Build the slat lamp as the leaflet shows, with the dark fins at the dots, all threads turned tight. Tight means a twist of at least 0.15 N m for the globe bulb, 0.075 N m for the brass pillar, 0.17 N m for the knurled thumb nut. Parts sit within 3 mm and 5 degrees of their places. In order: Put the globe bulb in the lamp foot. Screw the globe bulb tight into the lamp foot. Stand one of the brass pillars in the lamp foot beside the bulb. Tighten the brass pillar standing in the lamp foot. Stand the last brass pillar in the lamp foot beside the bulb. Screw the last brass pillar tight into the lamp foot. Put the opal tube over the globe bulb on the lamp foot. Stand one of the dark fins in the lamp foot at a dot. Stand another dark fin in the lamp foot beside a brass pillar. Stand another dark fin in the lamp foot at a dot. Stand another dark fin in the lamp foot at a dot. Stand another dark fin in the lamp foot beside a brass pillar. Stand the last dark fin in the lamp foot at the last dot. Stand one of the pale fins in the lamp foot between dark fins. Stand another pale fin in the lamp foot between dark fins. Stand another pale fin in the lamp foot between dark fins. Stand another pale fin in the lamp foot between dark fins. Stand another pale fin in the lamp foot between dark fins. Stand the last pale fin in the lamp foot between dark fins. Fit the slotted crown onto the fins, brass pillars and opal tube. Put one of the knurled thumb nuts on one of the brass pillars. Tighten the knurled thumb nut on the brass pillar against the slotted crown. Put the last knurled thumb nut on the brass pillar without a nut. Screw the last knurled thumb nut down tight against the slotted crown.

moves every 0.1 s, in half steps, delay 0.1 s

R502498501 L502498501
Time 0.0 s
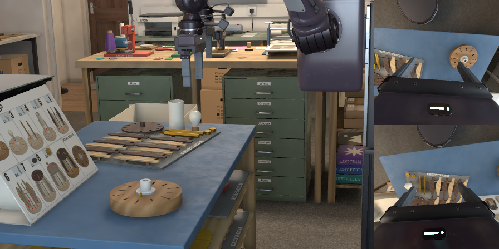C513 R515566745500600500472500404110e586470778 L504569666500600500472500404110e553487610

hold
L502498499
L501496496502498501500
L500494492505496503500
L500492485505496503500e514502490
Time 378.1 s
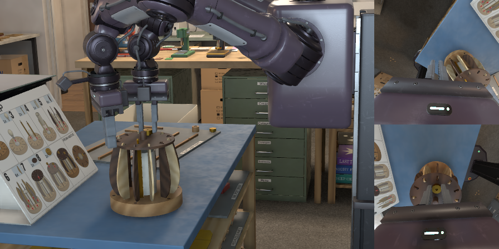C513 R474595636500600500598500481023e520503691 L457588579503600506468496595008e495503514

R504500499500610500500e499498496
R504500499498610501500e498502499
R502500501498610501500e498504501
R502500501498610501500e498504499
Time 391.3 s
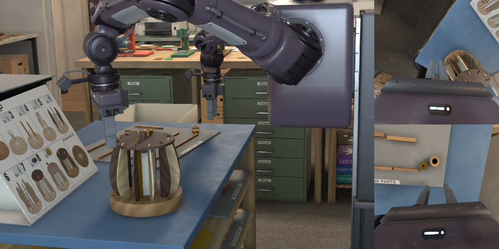C513 R522623794497600504534498594037e568533734 L457588580503600505468496595008e495503514

R468492484493576512500
R462506492488576508500
R460514497488576501500
R462518499490574495500
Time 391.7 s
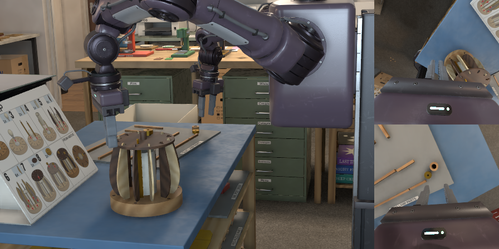C513 R515622791490599503580506560037e569534734 L457587580503600505468496595008e494503514

R470518496493564490500
R478518490495552489500e378548453
R486510487498536492500e417538458
R491500492501518496500e458518477
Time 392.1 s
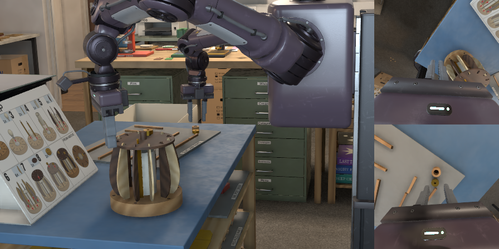C513 R508627791498600500599502515037e547541727 L457588580503600505468496595008e495503514

R503496495501506498500
hold
R505498494500500500500
hold
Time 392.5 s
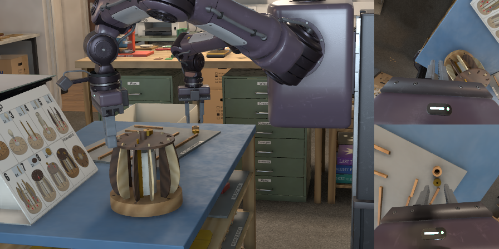C513 R507627791500600500600500506037e542543724 L457587580503600505468496595008e495503514

hold
hold
R505496494
hold
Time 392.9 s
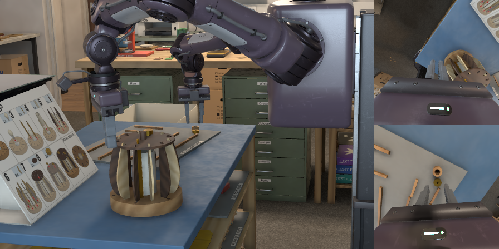C513 R506627791500600500600500506037e541544724 L457588580503600505468496595008e495503514

hold
hold
R505500494
R505506494
R505516494
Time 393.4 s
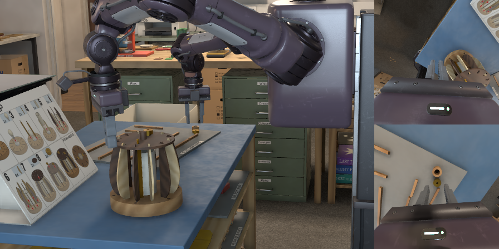C513 R507628791500600500600500506037e542544724 L457588580503600505468496595008e495503514

R505526494
R505528496
R505526496
R505518494
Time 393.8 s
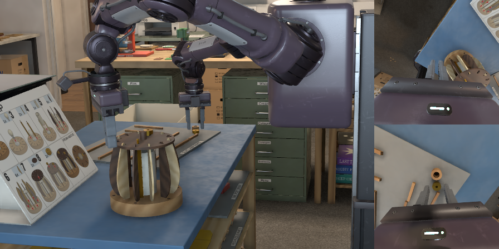C513 R507634791500600500600500506037e541547724 L457588580503600505468496595008e495503514

R502506493
R502500493
hold
hold
R505496494500500500480
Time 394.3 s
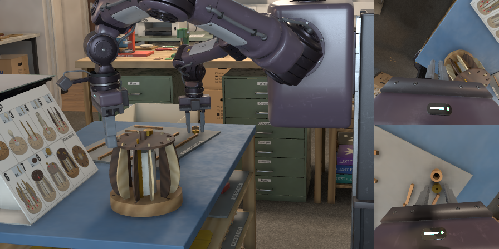C513 R507636791500600500600500506037e541549723 L457588580503600505468496595008e495503514

hold
R503496495
hold
hold
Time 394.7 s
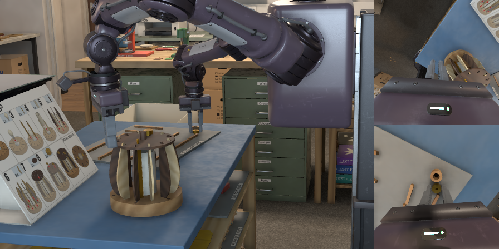C513 R507636791500600500600500506024e541549723 L457588580503600505468496595008e495503514

hold
R505496494502500499493
hold
hold
hold
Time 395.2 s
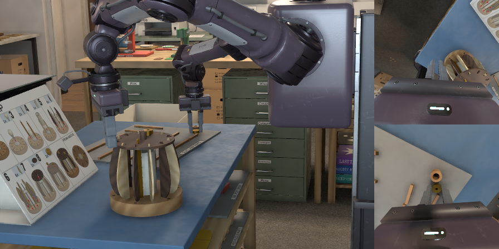C513 R507636791501600500600499506024e541549723 L457588580503600505468496595008e495503514

R502490493 L500502494502500501500
R502482493 L499506490507500502500
R500468487498496501500e508474506 L495514483511498503500
R497456476498488501500e522454519 L491518478516498504500
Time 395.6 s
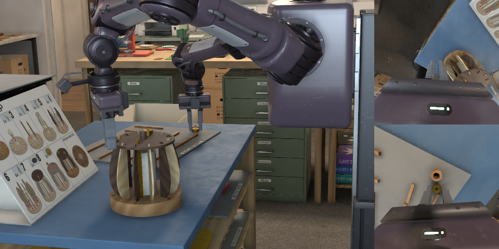C513 R507634791501600500600499507024e541547723 L456589579502600509468492595008e495504512

R493454456498474499500e534450523 L493516477516498504500
R486458437493460498500e532452518 L494512481514498504500
R482464426491450498500 L497508488
R480470416491444497500 L498504494502500501500
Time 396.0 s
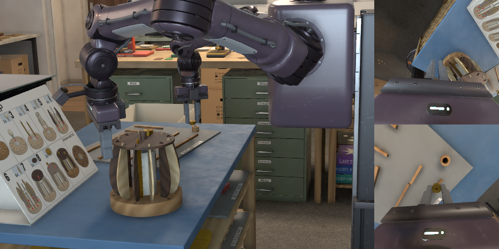C513 R504625781502600497595499530024e549536729 L455592575500598519467482593008e499510503

R475472414491442498500
R476472413492444500500
R480470412492444500500
R482470409492444500500
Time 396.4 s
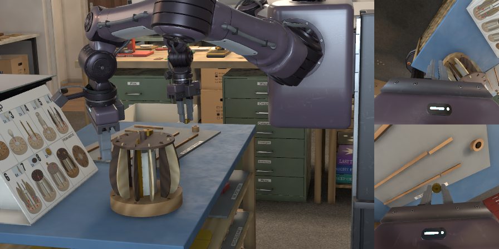C513 R498619763505600492573502568024e556529731 L454593575499598519467481593008e500511502

R483472407492446502500
R483472407493448504500
R486472408495448504500
R486472408495448504500e492478494
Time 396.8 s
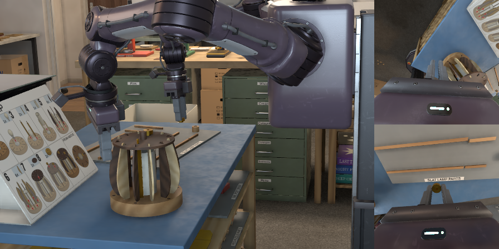C513 R494613743507599490539506592024e559526731 L454593574499598519467481593008e500511502

R486470408497448503500
R485470406497448505500
R487470406497448505500e480472487
R487472408499450504500e474464483
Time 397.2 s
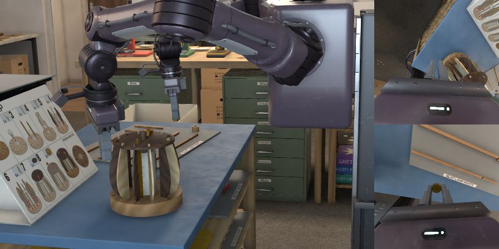C513 R491607722507599491499509600024e558521730 L454593574499598519467481593008e500510502

R486472408499450504500
R487472408499448504500
R486470408499446504500e462460471
R484470411499446504500e458454464
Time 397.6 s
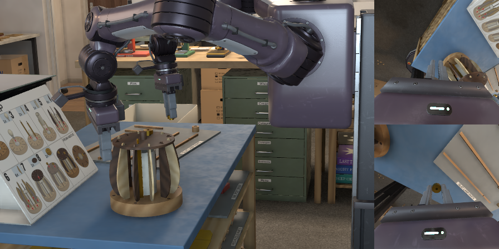C513 R487601702507600494459508591024e553515727 L454593574499598519467481593008e500510502

R485472413501448504500e458464464
R483472413501446504500
R482474411501446504500
R482476411499446504500
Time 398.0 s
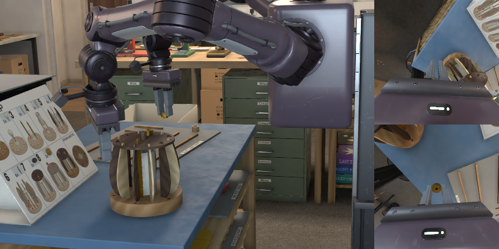C513 R483594682506600498425506566024e544506719 L454593574499598520467481593008e500510502

R481476414499444504500
R481476414499444502500
R481480414501444502500e455474438
R481482414501444502500e458476435
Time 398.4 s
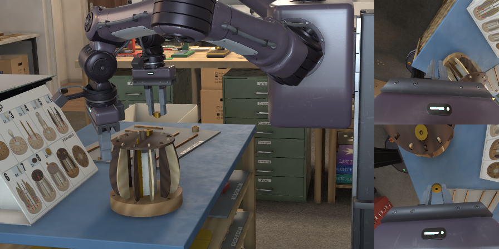C513 R479590663504600500404504529024e535501708 L454593574499598520467481593008e500510502

R479482414499444502500e460480435
R478484413497444503500
R481486414499446502500
R483488413499446502500
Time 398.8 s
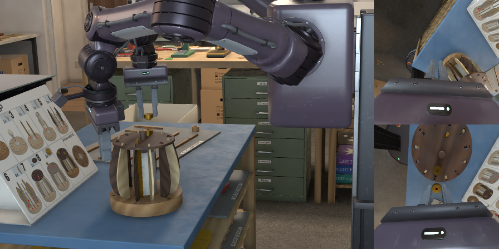C513 R474586643502600501401502485024e526496694 L454593574499598520467481593008e500510502

R482488411499444502500
R481490416498446501500
R484492425498452501500
R489496441499462502500
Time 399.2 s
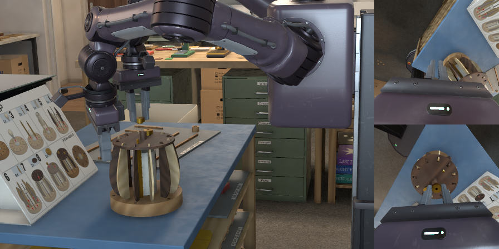C513 R469584623501600501416502446024e520493677 L454593574499598520467481593008e500510502

R494500464499476502500
R498500486498488501500
R501500498
hold
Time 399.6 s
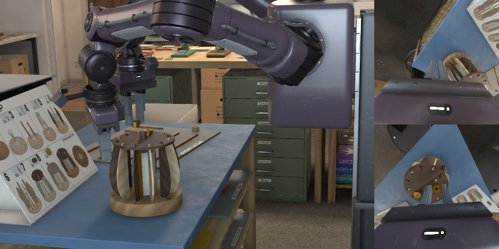C513 R467584616500600500426501433024e519493669 L454593574499598520467481593008e500510502

hold
hold
hold
hold
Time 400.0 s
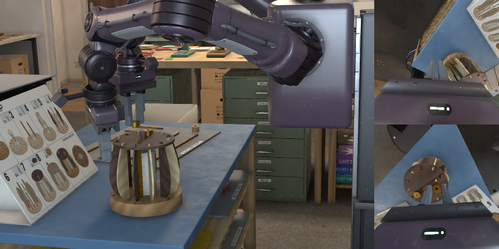C513 R467584616500600500425500433024e518493669 L454593574499598520467481593008e500510502

hold
R504500507 L503498503
R504500507
hold
hold
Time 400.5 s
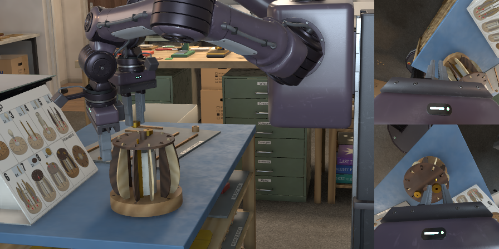C513 R467585617500600500425500433024e519493670 L454593574499598520467481593008e500510502

hold
hold
R503498503
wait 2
R504502501
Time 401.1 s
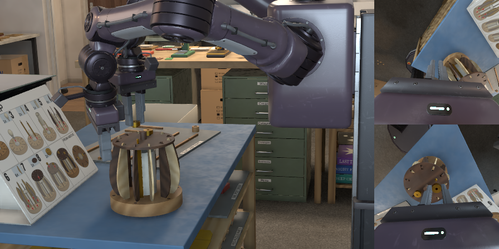C513 R467585617500600500425500433024e519493670 L454593574499598520467481593008e500510502

R506504500
R506512500
R508518500
R508520500
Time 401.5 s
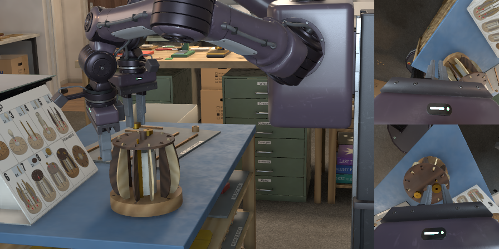C513 R468586617500600500425500433024e518494670 L454593574499598520467481593008e500510502

R506516500499500502500
R504512501
hold
hold
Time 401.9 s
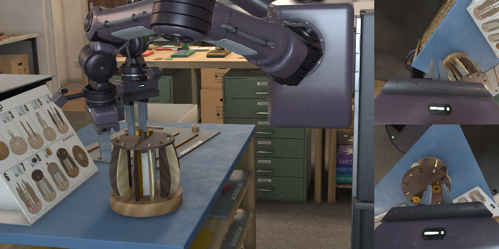C513 R468590616499600500425499433024e517496671 L454593574499598520467481593008e500510502

R502500501
hold
hold
hold
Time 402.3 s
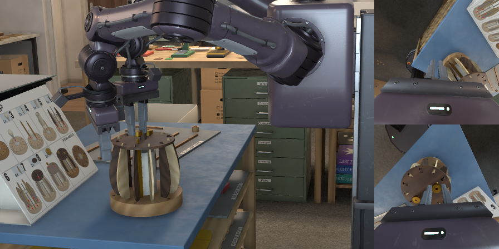C513 R468591616500600500425500433024e517496671 L454593574499598520467481593008e500510502

R504500501
R504502501
R502506501
R502508501
R502508501500500500500
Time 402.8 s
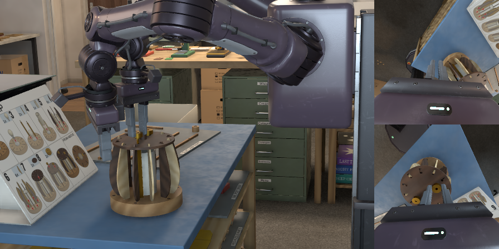C513 R468592616500600500425500433024e517496671 L454593574499598520467481593008e500510502

R502508501
R503508503
R503508503
hold
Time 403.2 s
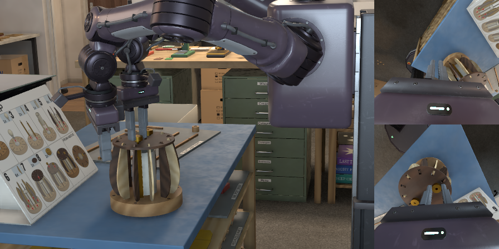C513 R468594616500600500426500433024e516498671 L454593574499598520467481593008e500510502

R503498503500500500504
hold
hold
hold
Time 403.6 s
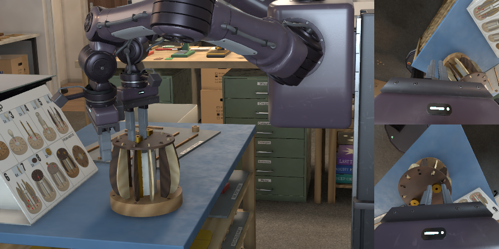C513 R468594616500600500425500433024e516498671 L454593574499598520467481593008e500510503

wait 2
R503498503500546500500
R503498503500592500500
R505500503500608500500
R505500503500608500504
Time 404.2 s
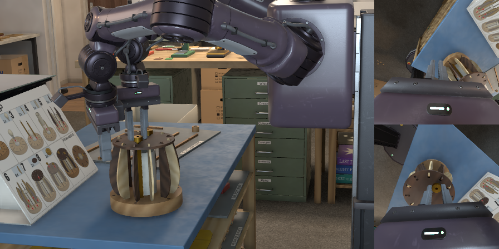C513 R468594616500600500404500473023e515500672 L454593574499598520467481593008e500510503

R503500503500608500500e493512498
R502500501500608500500e500498492
R502500501500608500500e498502494
R502500501500608500500e498500494
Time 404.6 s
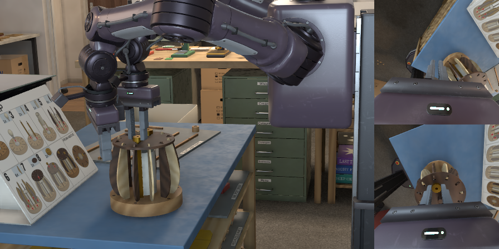C513 R469594616500600500415500553023e513503673 L454593574499598520467481593008e500510502

R503500503500608500500e499502496
R503500503500608500500e499502496
R501500504500608500500e499500496
R501500504500608500500e497504497
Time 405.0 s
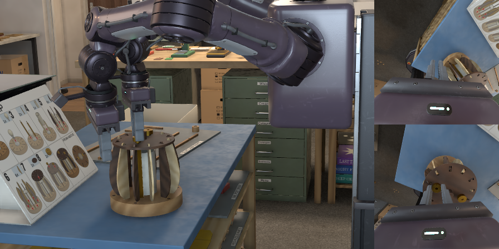C513 R469594616500600500482500598023e513503673 L454593574499598520467481593008e500510503

R501500504500608500500e499502496
R501500504500610500500e499502496
R501500504501610502500e497502497
R501500504501608502500e499500496
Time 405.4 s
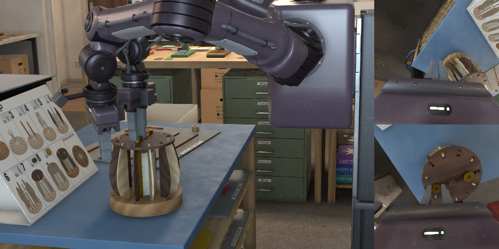C513 R469594616500600500561500579023e513503673 L454593574499598520467481593008e500510503

R502500506500608500500e497504497
R502500506500608500500e498502494
R502500506500608500500e499502496
R504500505500608500500e498502494
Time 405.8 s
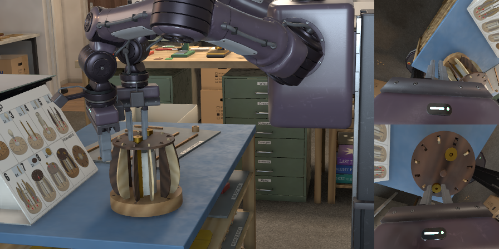C513 R469594616500600500600500509023e513503673 L454593574499598520467481593008e500510503

R504500505500608500500e498500494
R504500505500608500500e496504495
R504500505500610500500e498502494
R504500505500610500500e495508497
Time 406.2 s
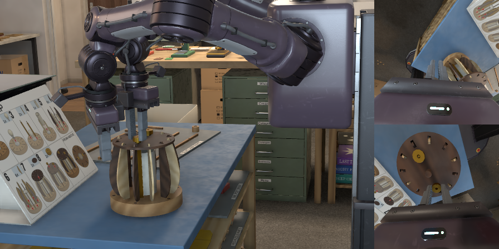C513 R468594616500600500574500432023e513503673 L454593574499598520467481593008e500510503

R504500505500608500500e492514500
R504500505500600500510e495508497
R506500505500562500500
hold
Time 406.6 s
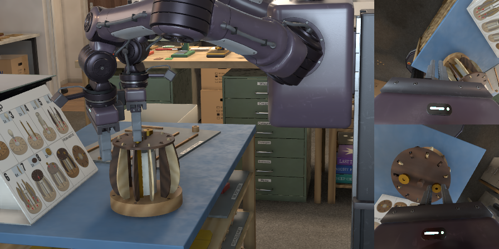C513 R468594616499600500506500400023e513504674 L454593574499598520467481593008e500510503

hold
R502500501500500500500
hold
hold
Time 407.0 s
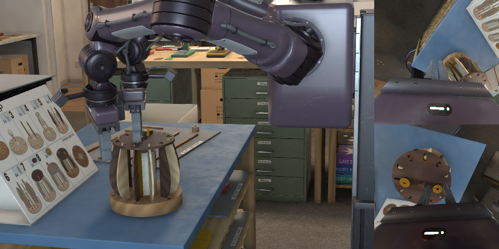C513 R468594617500600500502500400033e513505674 L454593574499598520467481593008e500510503

hold
hold
R505498503500454500500e505486490
R504498501500408500500
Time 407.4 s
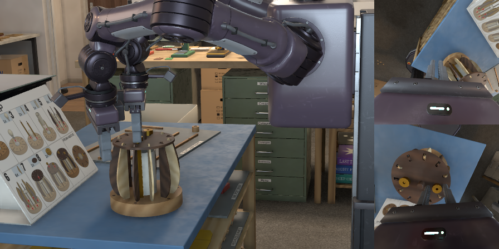C513 R468594616500600500507500400033e513505674 L454593574499598520467481593008e500510502

R504496501500396500500
R502498501500396500500e511474482
R502498501500394500500
R502498501500394500500
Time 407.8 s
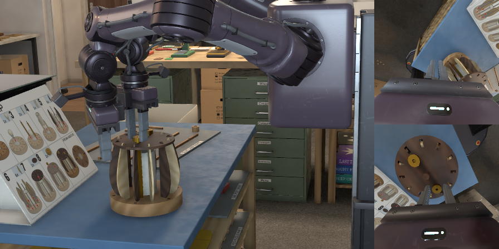C513 R468594616500600500577500436033e515499671 L454593574499598520467481593008e500510502

R503498503500394500500e513474480
R505498503500394500500
R504498501501394502500
R502498501498394501500e515476475
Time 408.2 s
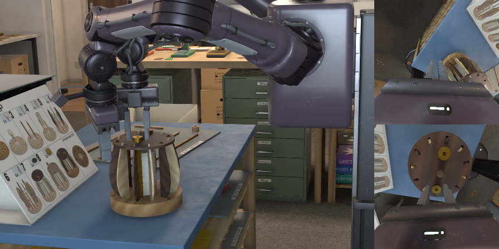C513 R469594616500600500599500512033e518493667 L454593574499598520467481593008e500510502

R502498501500394500500
R502498501501396502500
R502500501500396500500e506492486
R502498501500394500500e499502496
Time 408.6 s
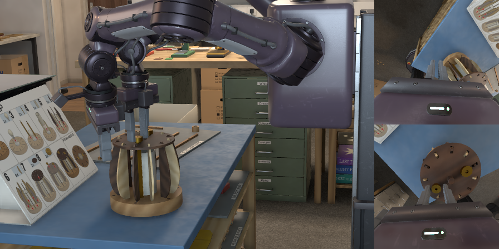C513 R469594616500600500559500581033e522487662 L454593574499598520467481593008e500510502

R502498501500394500500e498504499
R502500501500394500500e499502496
R502498501500394500500e497502497
R504498501500394500500e496502499
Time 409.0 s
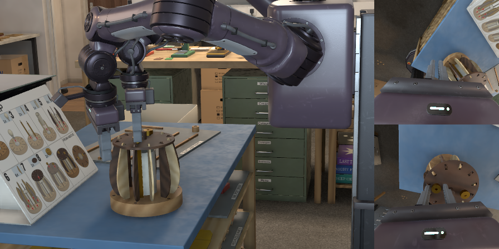C513 R468594616500600500482500598033e523487661 L454593574499598520467481593008e500510503

R502498501500394500500e496504499
R503500503500396500500e498504499
R502500501500396500500e499502496
R502498501500394500500e500500494
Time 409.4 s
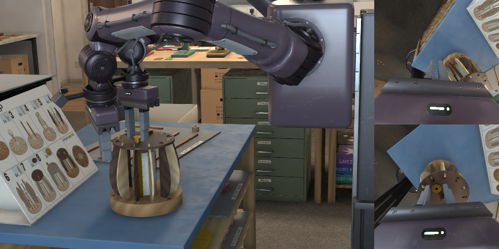C513 R469594616500600500416500555033e523487661 L454593574499598520467481593008e500510502

R502498501500394500500e497502497
R504498501500394500500e494506502
R504498501500394500500e496506501
R503500503500402500484
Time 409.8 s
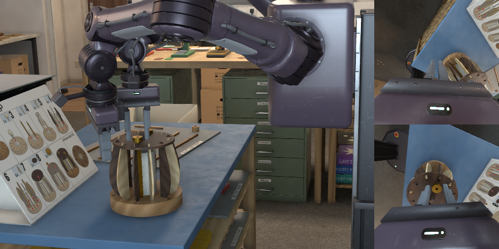C513 R469594616500600500403500476033e523487661 L454593574499598520467481593008e500510503

R503498503500440500500e500500492
R502498501500480500500
R502500501
hold
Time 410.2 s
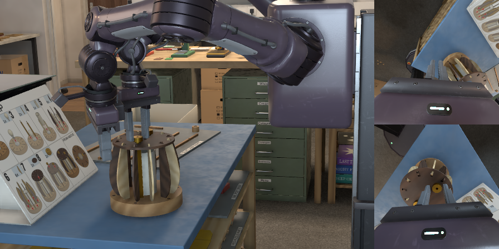C513 R469594616500600500418500442029e523486661 L454593574499598520467481593008e500510503

hold
hold
hold
R504498501500544500500
R504498501500590500500
